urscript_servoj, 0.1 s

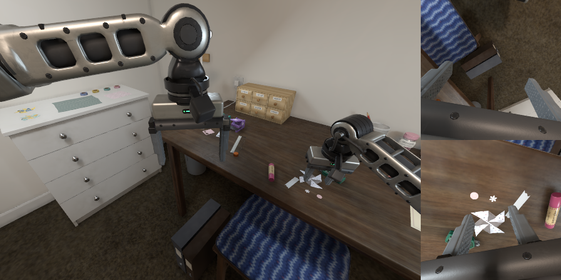R joints 39 52 -26 95 -127 100 -142, 490 -384 75, 20 -8 -98, 33 95 -1, 52. L joints 109 15 -87 91 109 -97 78, 404 3 261, 0 0 -100, 0 100 0, 110. Torso joints 326. Camera 129 -8 471, 84 -8 -53, -9 -100 0
servoj([0.6837, 0.8999, -0.4606, 1.6496, -2.2226, 1.7445, -2.4808]) # right
rq_move(134) # right
servoj([1.9094, 0.2562, -1.5248, 1.5899, 1.9035, -1.6931, 1.3639]) # left
rq_move(0) # left
set_torso([0.326])

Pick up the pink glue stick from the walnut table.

servoj([0.7896, 0.7520, -0.5600, 1.5680, -2.3239, 1.7457, -2.4037]) # right
servoj([1.9077, 0.2567, -1.5256, 1.5914, 1.9023, -1.6911, 1.3643]) # left
set_torso([0.327])
